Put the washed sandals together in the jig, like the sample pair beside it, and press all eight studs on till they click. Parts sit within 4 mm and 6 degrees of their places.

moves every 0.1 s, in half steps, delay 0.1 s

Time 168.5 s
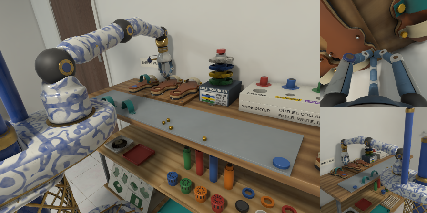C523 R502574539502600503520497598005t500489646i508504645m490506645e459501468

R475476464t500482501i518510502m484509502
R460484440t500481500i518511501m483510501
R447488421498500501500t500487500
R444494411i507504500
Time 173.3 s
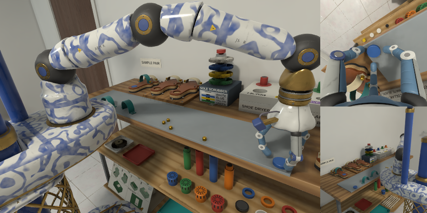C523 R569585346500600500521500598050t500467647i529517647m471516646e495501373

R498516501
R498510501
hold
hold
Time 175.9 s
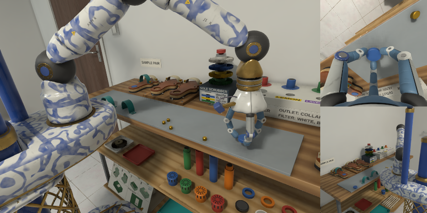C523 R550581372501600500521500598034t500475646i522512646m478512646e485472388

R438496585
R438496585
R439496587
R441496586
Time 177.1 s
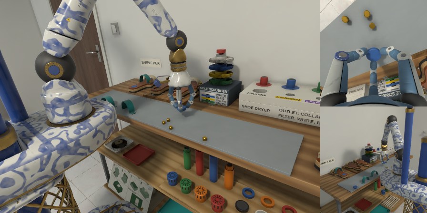C523 R511578430500600500521500598034t500475646i522512646m478512646e461452416

R449494592
R454494594
R459492596
R467492600
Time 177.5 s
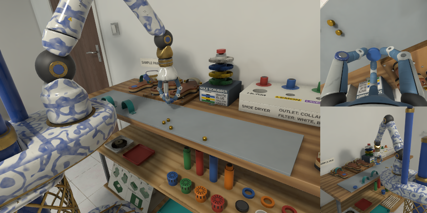C523 R502577448500600499521501598034t500475646i522512646m478512646e456452422

R481490598501498502500
R516488590
R549488576
R563494561e529538536
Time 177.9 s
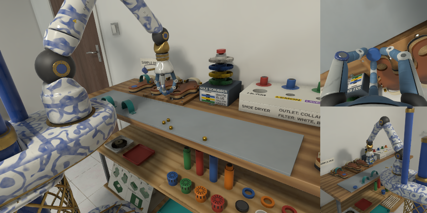C523 R503574470499600499520501598034t500475646i522512646m478512646e456457434

R561500547
R545506533
R527512518
R513510506
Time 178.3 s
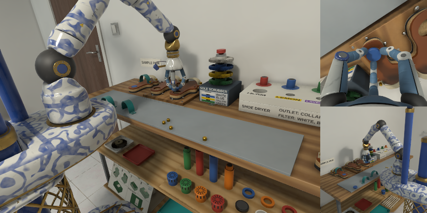C523 R513575478499600499520501598034t500476646i522512646m478512646e461463439

hold
hold
hold
R500504500
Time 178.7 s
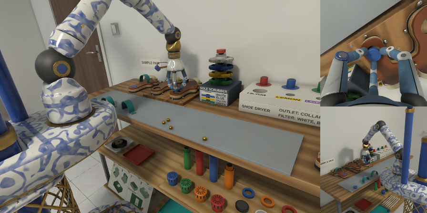C523 R514576478499600500520501598034t500475646i522512646m478512646e462464439

R500508500
R498512501
R498512501
R500506500
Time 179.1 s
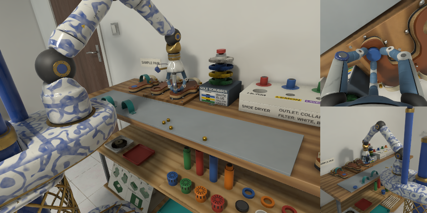C523 R514578478500600500520501598034t500475646i522512646m478512646e463465440

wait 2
Rt500502499i497499499m503499499
Rt500499500i499500500m501500500
Ri501500500m499500500
Rt500498500i502501500m498501500
Rt500498500i502502500m497502500
Rt500496500i503502500m497502500
Ri504502501m496502501
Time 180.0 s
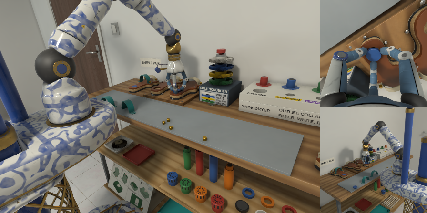C523 R514578478500600500520501598037t500474646i523513646m477513646e463465440

Rt500496501i504502501
R500500500t500496501m496502501
R500492500
R500488500i503502501m497502501
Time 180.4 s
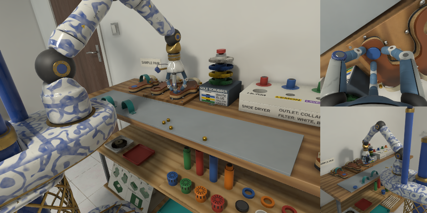C523 R514577478499600500520501598045t500469646i526515646m473515646e463465440

Rt500500501i500501500m500501500
Rt500501500i499500500m501500500
hold
hold
R494488502t500497500i502501500m498501500
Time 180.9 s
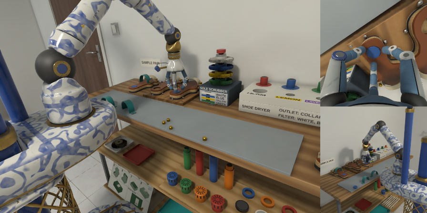C523 R514576478500600500520500598045t500470647i526516646m473516647e462464439

R487478505
R463478510
R439486519
R421494527
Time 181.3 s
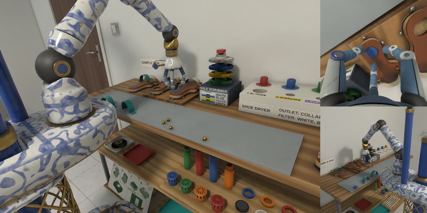C523 R508572480500600500520500598050t500467647i528517647m472517647e457460439

R409500529
R405504531
R405506531
R404508529
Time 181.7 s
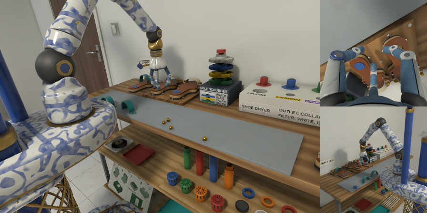C523 R488573487500600500520500598050t500467647i528517647m472517647e447456441

R403506527
R402506523
R402506523
R402506521
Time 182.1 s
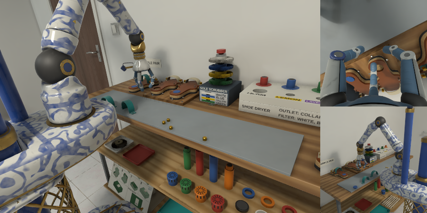C523 R466574492500600499520501598050t500467647i528517647m471517647e437454443

R403506519
R402506517
R401506515
R400506511
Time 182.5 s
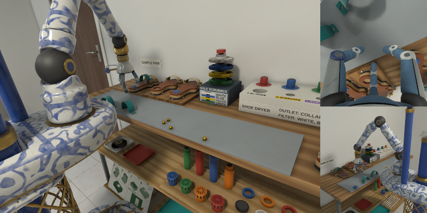C523 R444576496500600499520501598050t500467647i528517647m471517647e427453445

R400506509
R400506509
R401508507
R403508506
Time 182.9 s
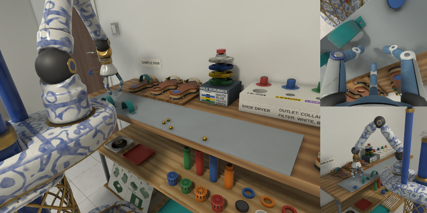C523 R422577498501600499520501598050t500467647i528517647m471517647e417453446

R407508507
R417512505
R429516503
R452518502
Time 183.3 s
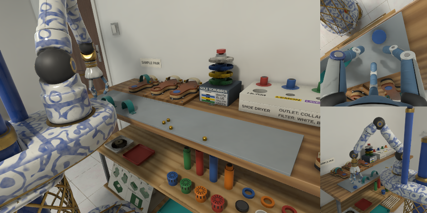C523 R403580500501600499520501598050t500467647i528517647m471517647e408455448

R473516501
R488510502
hold
hold
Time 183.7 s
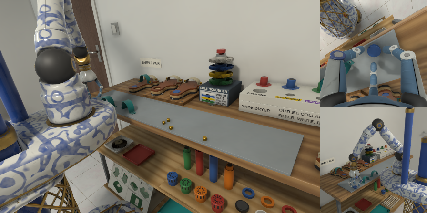C523 R397583500501600499520501598050t500467647i528517647m471517647e406457450

hold
R500508500
R500518500
R500522500
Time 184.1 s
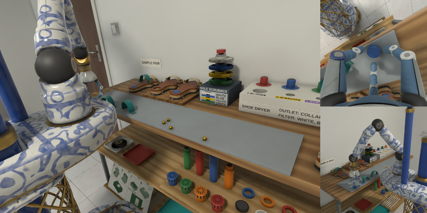C523 R397585500500600499520501598050t500467647i528517647m471517647e406458451

R500516500
R502508499
hold
R500502500
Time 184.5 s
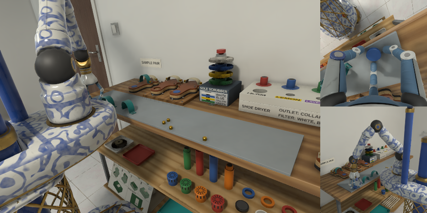C523 R397587500500600500520500598050t500467647i529517646m472517646e406459452

hold
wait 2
Rt500504500i498499500m502499500
Rt500509500i493496500m507496500
Rt500511500i490494500m510494500
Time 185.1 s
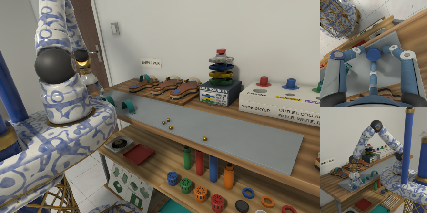C523 R397587500500600500520500598047t500469647i528516646m472516646e406459452

Rt500502499i498499499m502499499
Rt500503497i497498498m503498498
hold
Rt500506499i495497499m505497499
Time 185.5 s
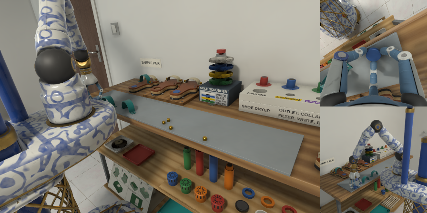C523 R397587500500600499520500598036t500473646i522513645m478513645e406459453

hold
hold
Rt500503499i497498499m503498499
Ri498499499m502499499
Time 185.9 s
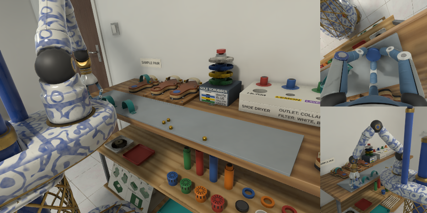C523 R397587500500600499520501598034t500475646i521513646m478512646e406459453

R502496499
R502484499
R510472499
R532464495
